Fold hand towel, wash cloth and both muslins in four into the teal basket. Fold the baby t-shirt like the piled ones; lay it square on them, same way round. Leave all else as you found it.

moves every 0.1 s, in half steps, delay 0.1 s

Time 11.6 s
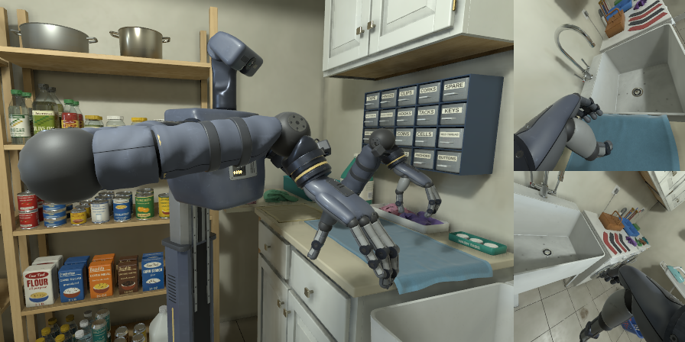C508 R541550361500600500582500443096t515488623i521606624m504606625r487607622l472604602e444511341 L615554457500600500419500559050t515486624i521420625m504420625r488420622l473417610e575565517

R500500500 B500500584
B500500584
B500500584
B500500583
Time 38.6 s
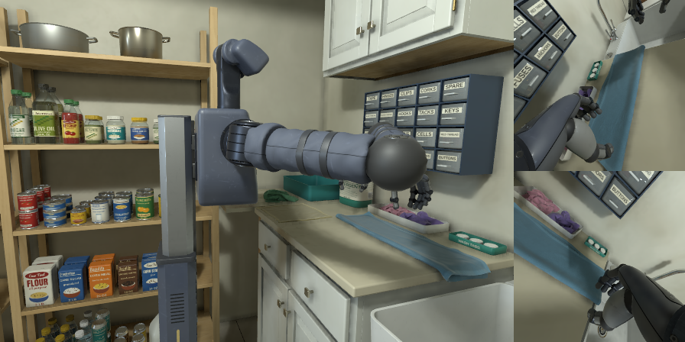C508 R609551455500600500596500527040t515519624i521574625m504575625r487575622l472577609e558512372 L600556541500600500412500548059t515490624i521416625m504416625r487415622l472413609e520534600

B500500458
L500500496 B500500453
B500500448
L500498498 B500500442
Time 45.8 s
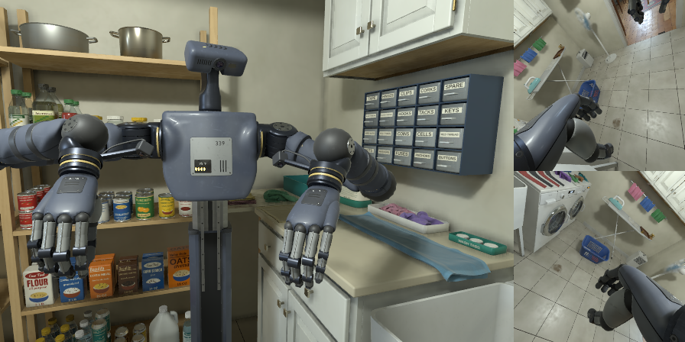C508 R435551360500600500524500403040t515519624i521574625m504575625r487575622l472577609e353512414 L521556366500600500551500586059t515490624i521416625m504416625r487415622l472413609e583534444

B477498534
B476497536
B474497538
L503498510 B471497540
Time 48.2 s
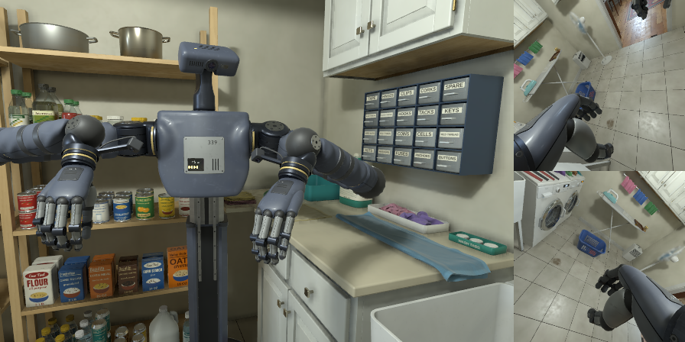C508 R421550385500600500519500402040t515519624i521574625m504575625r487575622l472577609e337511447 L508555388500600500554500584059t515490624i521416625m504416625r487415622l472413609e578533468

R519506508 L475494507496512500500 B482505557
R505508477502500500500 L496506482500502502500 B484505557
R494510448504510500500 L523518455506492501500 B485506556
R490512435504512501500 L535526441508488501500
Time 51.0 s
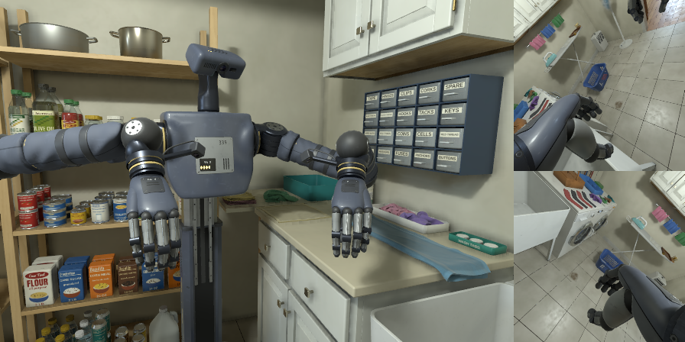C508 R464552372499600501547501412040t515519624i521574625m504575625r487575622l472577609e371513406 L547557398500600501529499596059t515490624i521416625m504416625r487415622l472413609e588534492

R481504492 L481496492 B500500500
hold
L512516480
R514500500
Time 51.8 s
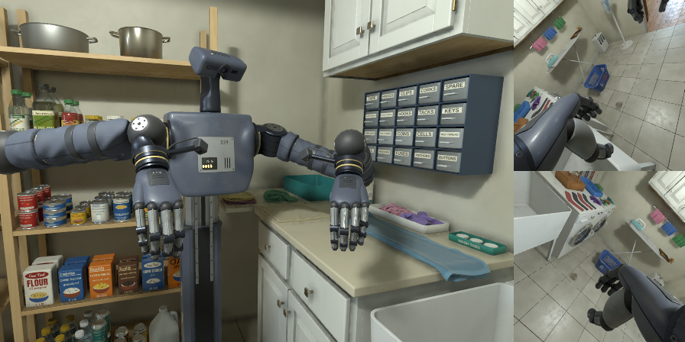C508 R463550375500600499547500412040t515519624i521574625m504575625r487575622l472577609e371513406 L546555402500600500530500596059t515490624i521416625m504416625r487415622l472413609e587534491

B500500491
B500500492
B499500502
B494500514
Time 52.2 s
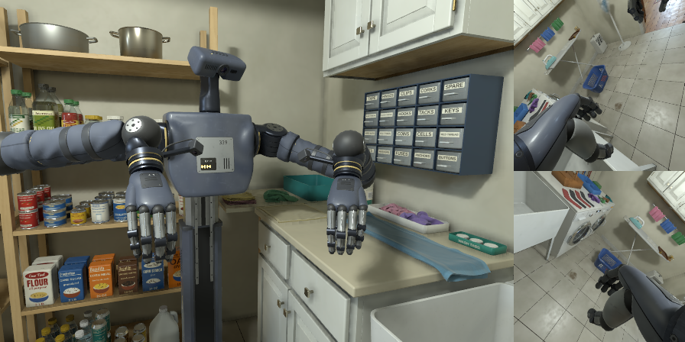C508 R461551374500600500545500411040t515519624i521574625m504575625r487575622l472577609e369513407 L544556399500600500532500595059t515490624i521416625m504416625r487415622l472413609e586534488

B484500530
R504500501 L504500503 B474499544
B471498554
R501492512 B476498547
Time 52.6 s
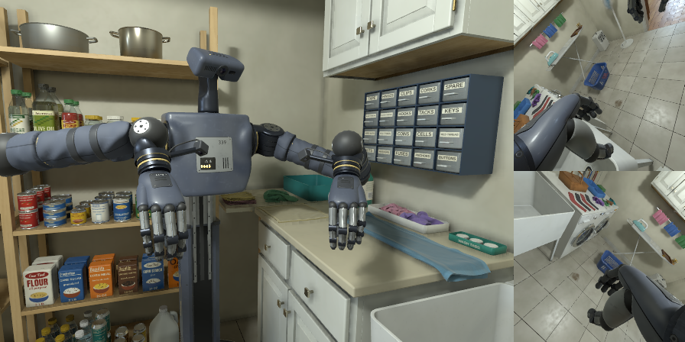C508 R466551379500600500550500413040t515519624i521574625m504575625r487575622l472577609e373513408 L548557409500600501526499597059t515490624i521416625m504416625r487415622l472413609e585534501

R500498502 B487499527
B497499513
R496510484 L498506482 B501499512
L499504490 B501499521
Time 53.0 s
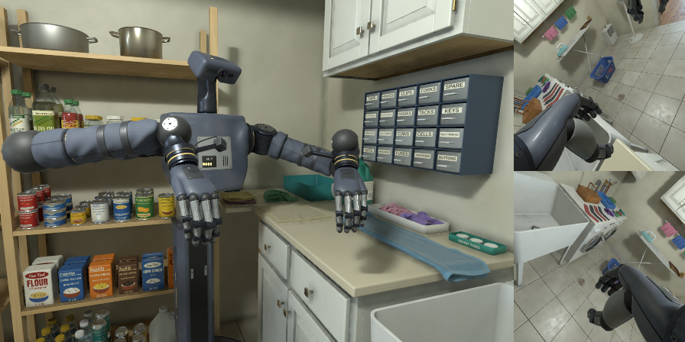C508 R477550389500600499558499419040t515519624i521574625m504575625r487575622l472577609e382513406 L555556426500600499517501599059t515490624i521416625m504416625r487415622l472413609e584534520

R501496506 B500499533
L504496514 B500499545
R505496505 B499499554
R506502497 B500499562
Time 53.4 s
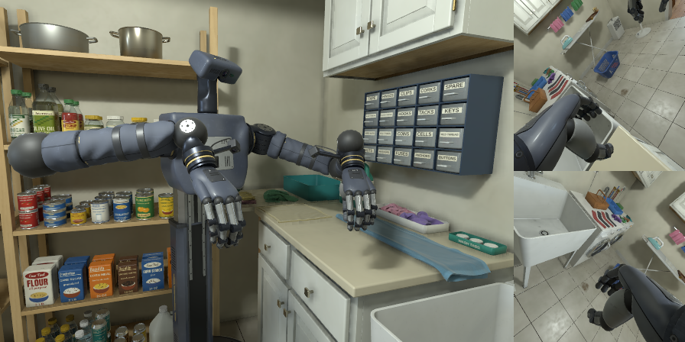C508 R489550391500600500566500424040t515519624i521574625m504575625r487575622l472577609e393513400 L564556435500600500507500600059t515490624i521416625m504416625r487415622l472413609e584534532

B500499568
R500500500 L500500500 B500499573
B499499577
L501498506 B500499579
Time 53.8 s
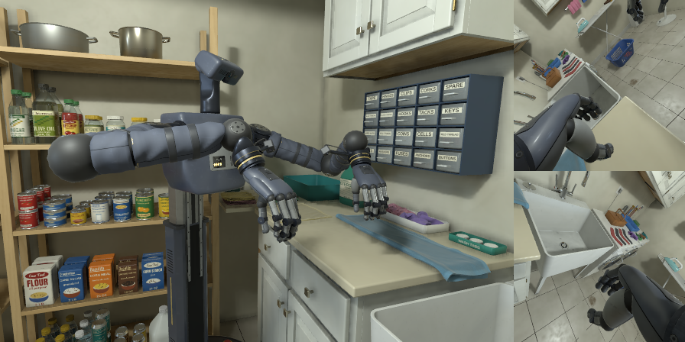C508 R516551401500600500579500439040t515519624i521574625m504575625r487575622l472577609e420513391 L580556459500600500487500599059t515490624i521416625m504416625r487415622l472413609e580534559

B500499579
B500499578
B500499576
B500499571
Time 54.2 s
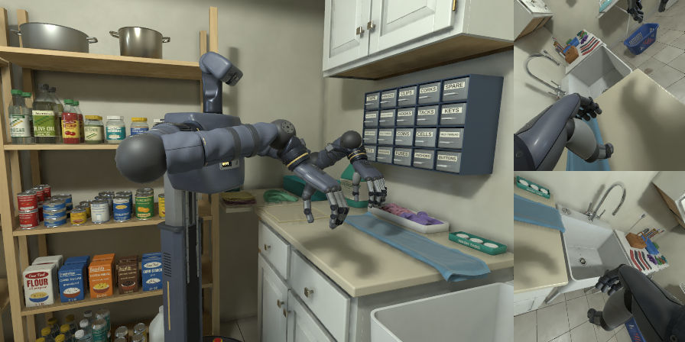C508 R544551420500600500591500460040t515519624i521574625m504575625r487575622l472577609e453513388 L593556492500600500464500593059t515490624i521416625m504416625r487415622l472413609e569534588

B500499564
B500499557
B500499549
L500500496 B500499539
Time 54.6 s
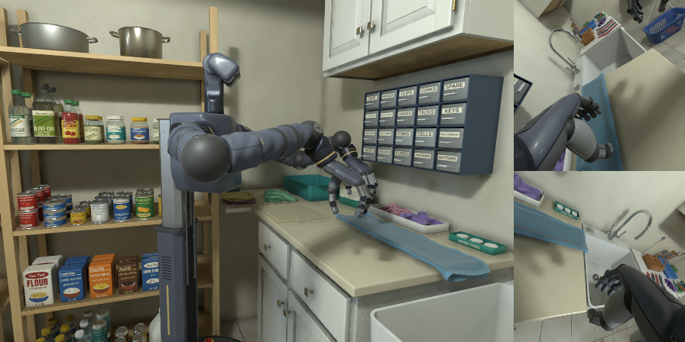C508 R563550441500600499598500478040t515519624i521574625m504575625r487575622l472577609e480513391 L597556521500600500447500584059t515490624i521416625m504416625r487415622l472413609e554534610

R498500498 B500499529
R498500496 B500499518
L498498496
hold
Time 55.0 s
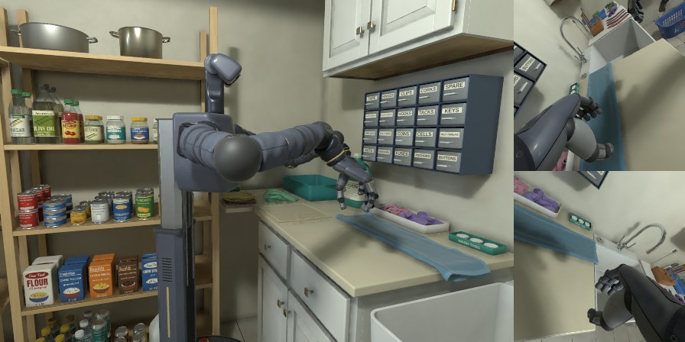C508 R571550451500600499599500488040t515519624i521574625m504575625r487575622l472577609e493513394 L597556534500600500439500579059t515490624i521416625m504416625r487415622l472413609e546534620

hold
hold
hold
hold
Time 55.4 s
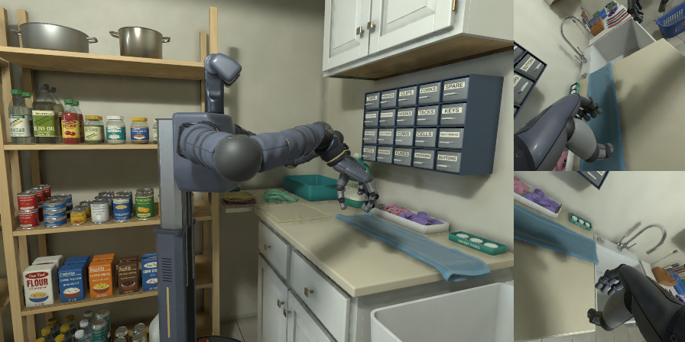C508 R571551451500600500599500488040t515519624i521574625m504575625r487575622l472577609e493513394 L596556534500600500439500579059t515490624i521416625m504416625r487415622l472413609e546534619

L513504488500504500500t500505500i500495500m500495500r500495500l500495500 B500500500
L527508476500508500500
L534510470500510500500
L538514467500510500500l501500500
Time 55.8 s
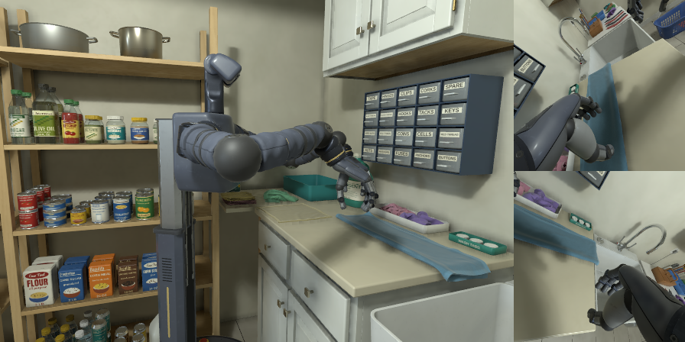C508 R571550451500600500599500488040t515519624i521574625m504575625r487575622l472577609e493513394 L599557531500600500441500581066t515494624i521412625m504413625r487412622l472409608e548535616

L538518467500512500500
L538520469500512498500
L540522469500514498500
L540526469500514500500l499500500
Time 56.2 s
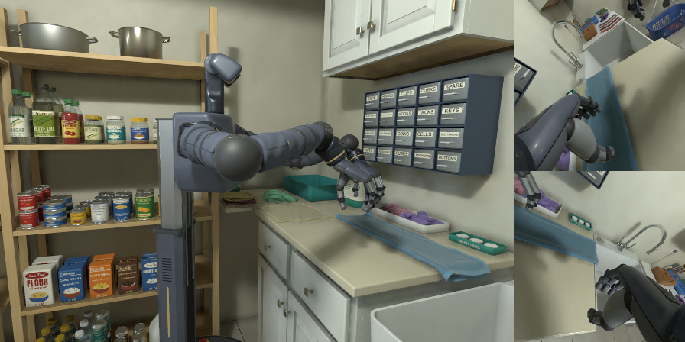C508 R571551451500600500599500488040t515519624i521574625m504575625r487575622l472577609e493513394 L607561524500600500448500586068t515495624i521411625m504411625r487411622l473409608e552535607

L538528469500514500500
L539530471500514498500
L537532473498514498500
L535534473498514500500l501500500
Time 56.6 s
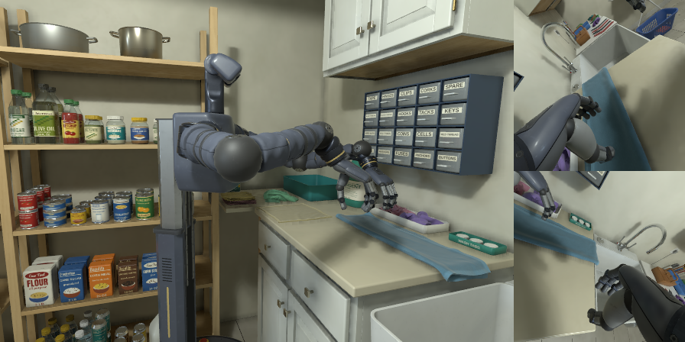C508 R571551451500600500599500488040t515519624i521574625m504575625r487575622l472577609e493513394 L616567518500600500458499591068t515495624i521411625m504411625r487411622l472409608e555535596

L533536478500512500500
L532536478500508498500
L528538480500506498500
L526538483
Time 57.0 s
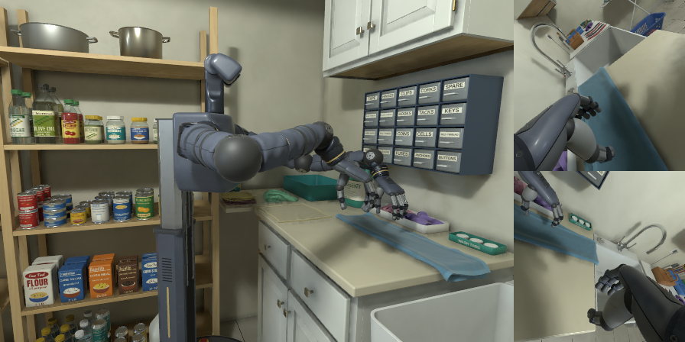C508 R571551451500600500599500488040t515519624i521574625m504575625r487575622l472577609e493513394 L624575513500600500466500594068t515495624i521411625m504411625r487411622l473409608e557535585

L523540487500502500500
L521542489500502500500
L519540490500502498500
L515534492500502498500
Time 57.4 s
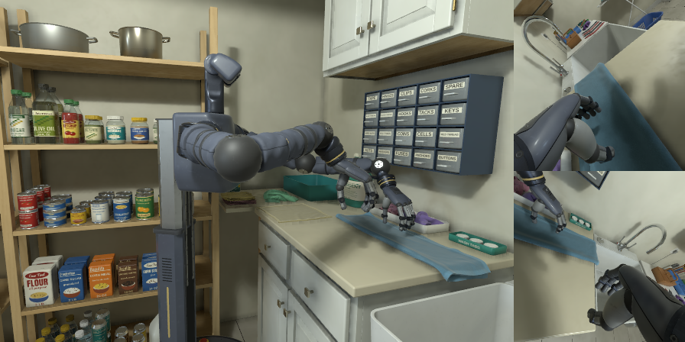C508 R571551451500600500599500488040t515519624i521574625m504575625r487575622l472577609e493513394 L629583510499600500468500595068t515495624i521411625m504411625r487411622l473409608e557535574

L507520495
L502506498
hold
hold
